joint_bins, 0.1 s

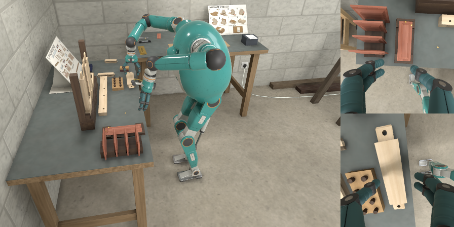R joints 75 73 -72 120 77 -77 -108, 410 -249 827, 3 -3 -100, -99 11 -4, 73, tips 0 -46 146, 12 45 147, -12 45 147. L joints -23 108 34 124 -90 63 -49, 399 398 955, 29 1 -96, 0 -100 -1, 56, tips 0 37 146, 12 -36 147, -12 -36 146. Torso joints 453. Base. Camera 484 1562 1703, -16 -80 -57, -98 19 1

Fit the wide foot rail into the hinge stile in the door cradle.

128 128 128 127 129 127 121 149 128 128 128 128 128 128 128 128 128 128 128 128 128 128 128 128 113 128 128 128 128 128 128 128 128 128 128 128 128 128
